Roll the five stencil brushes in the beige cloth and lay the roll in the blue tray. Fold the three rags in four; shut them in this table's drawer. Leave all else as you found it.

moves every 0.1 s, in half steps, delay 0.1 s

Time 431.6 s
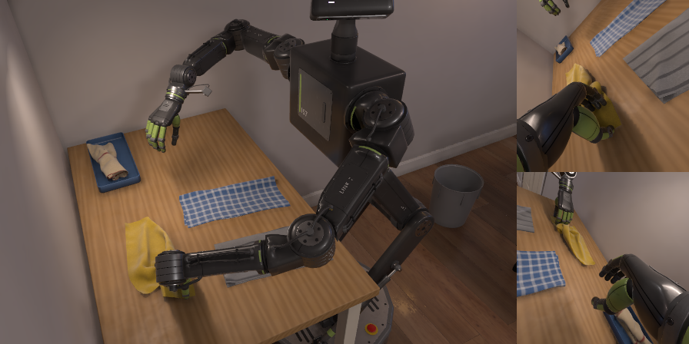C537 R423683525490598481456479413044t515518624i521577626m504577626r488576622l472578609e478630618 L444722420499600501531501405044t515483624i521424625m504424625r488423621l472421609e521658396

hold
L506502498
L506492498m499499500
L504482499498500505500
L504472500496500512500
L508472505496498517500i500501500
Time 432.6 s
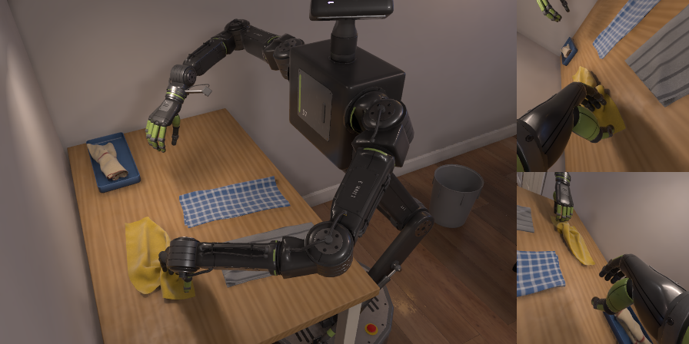C537 R423683525490598481456479413044t515518624i521577626m504577626r488576622l472578609e478630618 L445716421485599495533500406043t515482624i521424626m504424625r488423621l472421609e531658389

hold
hold
L503502501501498502500
L504506505501496502500
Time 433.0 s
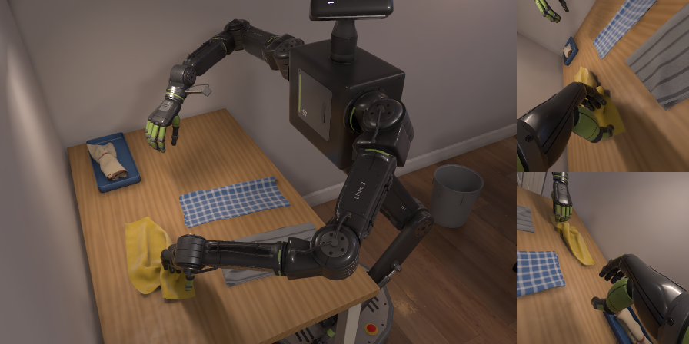C537 R423683525490598481456479413044t515518624i521577626m504577626r488576622l472578609e478630618 L445716422483598495534501406043t515482624i521424626m504424625r488423621l472421609e532658389

L503510503
L503512501
L503512501
L502510499
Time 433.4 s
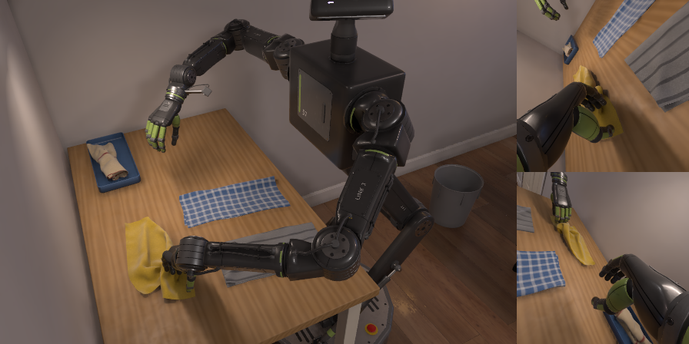C537 R423683525490598481456479413044t515518624i521577626m504577626r488576622l472578609e478630618 L446718423483598494535501406043t515482624i521424626m504424625r488423621l472421609e532659389

hold
L502500499
L503498501
hold
hold
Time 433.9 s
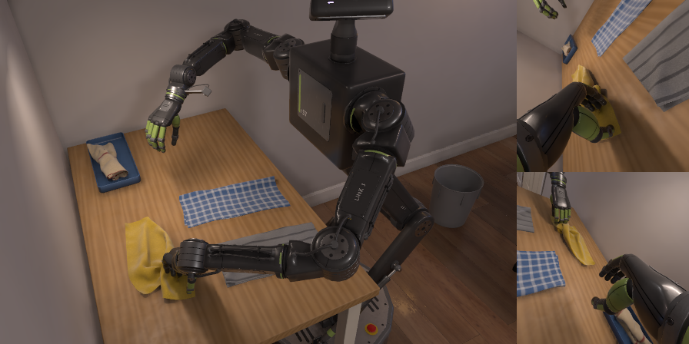C537 R423683525490598481456479413044t515518624i521577626m504577626r488576622l472578609e478630618 L446720423483598495535501406043t515482624i521424626m504424625r488423621l472421609e532660389

L502504499
L502510499
L502512499
L502510499
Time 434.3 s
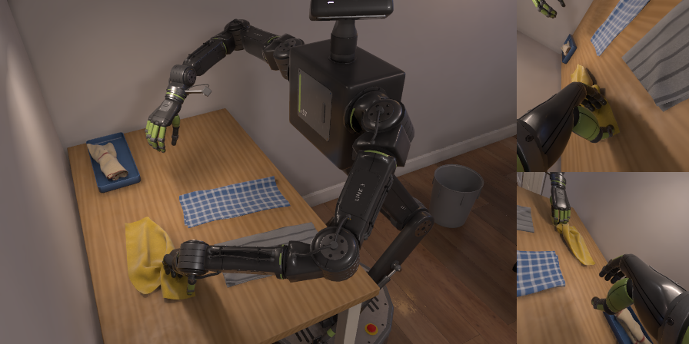C537 R423683525490598481456479413044t515518624i521577626m504577626r488576622l472578609e478630618 L445721423483598495535501406043t515482624i521424625m504424625r488423621l472421609e532661390

L502512499
Li500499500
L503510497
hold
hold
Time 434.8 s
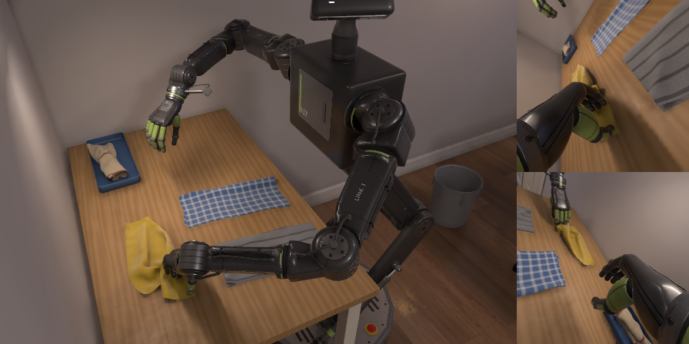C537 R423683525490598481456479413044t515518624i521577626m504577626r488576622l472578609e478630618 L445721423483598495535501406043t515482624i521424625m504424625r488423621l472421609e532661390

Lt500501500
hold
Li500498500
Lt500496500i500504500m500504500r500505500l500506500
hold
L504508499500500500500m500504500l500506500
Lt500496500i500504500m500504500r500505500l500506500
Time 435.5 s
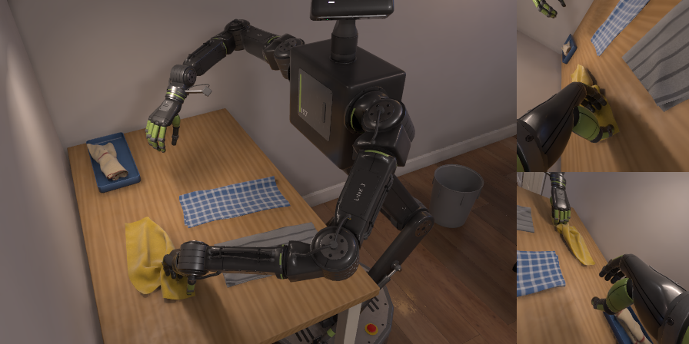C537 R423683525490598481456479413044t515518624i521577626m504577626r488576622l472578609e478630618 L445721423482598495535502406039t515481624i521426625m504428625r488428621l472427609e532661390

L503508501t500496500i500504500m500504500r500505500l500505500
Lm500504500l500505500
L501510504t500495500i500504500m500504500r500505500l500505500
L501510504t501495500i500504500m500504500r500505500l500505500
